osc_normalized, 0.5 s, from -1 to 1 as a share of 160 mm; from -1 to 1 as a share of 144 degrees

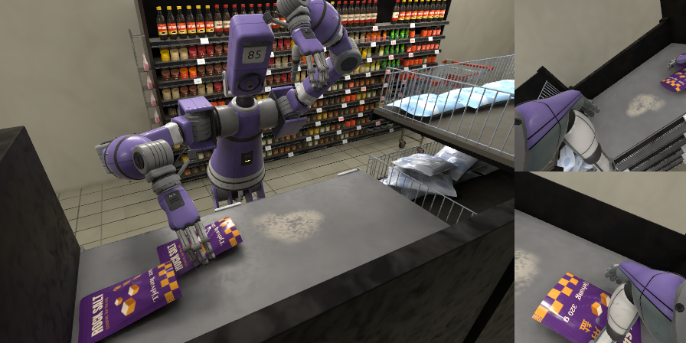R 544 -323 38, 4 24 -97, 100 -1 4, 96, tips 15 -29 113, 21 122 114, 4 123 115, -13 123 111. L 349 67 319, 0 0 -100, -100 0 0, 96, tips 15 12 123, 21 -106 124, 4 -106 125, -13 -107 122. Camera 1065 -404 516, -79 35 -50, 42 91 -2

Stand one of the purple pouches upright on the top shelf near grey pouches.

[-0.006, 0.005, -0.137, 0.000, 0.000, 0.000, -1.00, 0.000, 0.000, 0.000, 0.000, 0.000, 0.000, 0.000, 0.000, 0.000, 0.000, 0.000, 0.000, 0.000, 0.000, 0.000, 0.000, 0.000, 0.000, -1.00, 0.000, 0.000, 0.000, 0.000, 0.000, 0.000, 0.000, 0.000, 0.000, 0.000, 0.000, 0.000]
